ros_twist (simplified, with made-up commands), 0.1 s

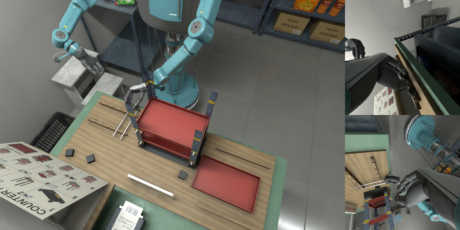R 604 -145 1024, 49 86 -15, -64 24 -73, 16, tips 15 31 124, 24 62 125, 7 62 125. L 630 24 872, 89 0 -46, 0 100 0, 11, tips 15 -33 125, 24 -59 126, 6 -59 125. Base. Camera 1089 460 1785, -46 -21 -86, -39 92 -1

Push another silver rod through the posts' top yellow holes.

right_twist: {linear: {x: 0.000, y: 0.000, z: 0.000}, angular: {x: 0.00, y: 0.00, z: 0.00}}
right_gripper: {position: 0.017}
right_thumb: {thumb_x: 0.000, thumb_y: 0.000, thumb_z: 0.000}
right_index: {index_x: 0.000, index_y: 0.000, index_z: 0.000}
right_middle: {middle_x: 0.000, middle_y: 0.000, middle_z: 0.000}
left_twist: {linear: {x: 0.000, y: 0.000, z: 0.000}, angular: {x: 0.00, y: 0.00, z: 0.00}}
left_gripper: {position: 0.000}
left_thumb: {thumb_x: 0.004, thumb_y: -0.031, thumb_z: -0.012}
left_index: {index_x: 0.000, index_y: 0.000, index_z: 0.000}
left_middle: {middle_x: 0.000, middle_y: 0.000, middle_z: 0.000}
cmd_vel: {linear: {x: 0.000, y: 0.000}, angular: {z: 0.00}}
